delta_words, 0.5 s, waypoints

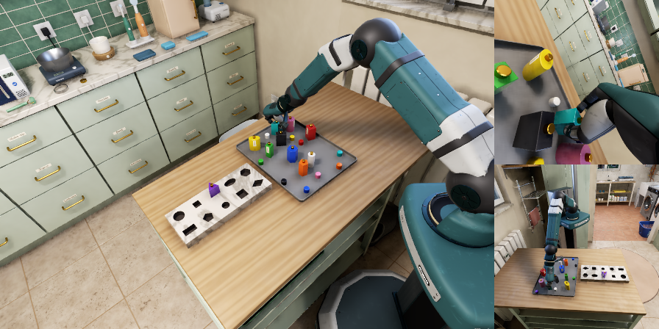R 52 738 930, 18 95 25, -80 0 60, 11, tips 15 28 124, 15 64 125, 7 44 67. Base. Camera 1550, -6 72 70, 100 9 0

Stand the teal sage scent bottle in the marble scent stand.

R left 1 up 40 near 7 tipaway 0 close 11t501506498i501494499m500500501 B500500500
